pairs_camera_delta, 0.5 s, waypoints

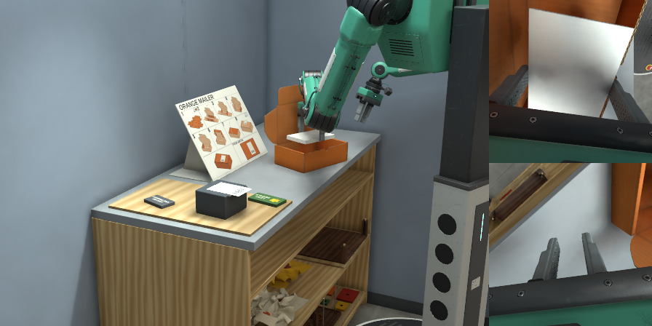R 467 -177 2579, -35 92 18, -73 -15 -67, 30. L 253 -107 2416, 1 96 28, 62 21 -75, 101. Base. Camera 730, 0 -95 -30

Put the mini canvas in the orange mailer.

R: position x=-1 y=+0 z=-1 rotation rx=+0.0 ry=+0.0 rz=-0.1 | L: position x=+6 y=-2 z=+8 rotation rx=+0.4 ry=+0.0 rz=+0.0 grip=-5 | base forward=+0 left=+0 turn_left=+0.0
